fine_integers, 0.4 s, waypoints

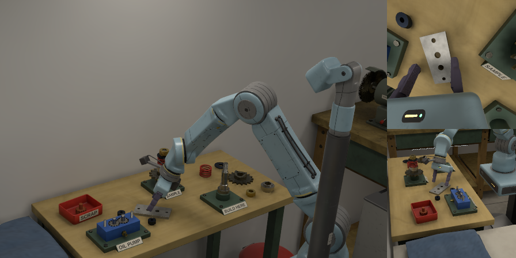R 568 235 44, 31 30 -90, 69 -72 0, 66. Base. Camera -824 1228 1029, 71 -58 -40, -61 -79 6
56760,23463,4379,-26991,-10870,-6152,6580,0,0,0

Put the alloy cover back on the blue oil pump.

56533,23473,1693,-27050,-10765,-6158,6580,-5,1,0
